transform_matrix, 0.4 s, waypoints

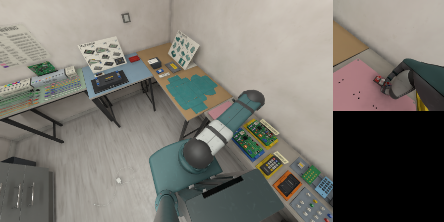R 330 -654 826, 13 3 -99, 19 -98 0, 1, tips 15 35 124, 16 57 125, 7 44 71. Base. Camera 6 150 1684, 51 -18 -84, -32 -95 0
matrix: 0.974 0.186 0.129 0.330 0.184 -0.983 0.026 -0.654 0.131 -0.002 -0.991 0.826; gripper: 0.001; thumb: 0.015 0.035 0.124; index: 0.016 0.057 0.125; middle: 0.007 0.044 0.071
base: 0.000 0.000 0.000

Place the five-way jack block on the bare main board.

matrix: 0.975 0.185 0.127 0.330 0.183 -0.983 0.026 -0.654 0.130 -0.002 -0.992 0.829; gripper: 0.000; thumb: 0.016 0.043 0.122; index: 0.018 0.050 0.122; middle: 0.007 0.044 0.067
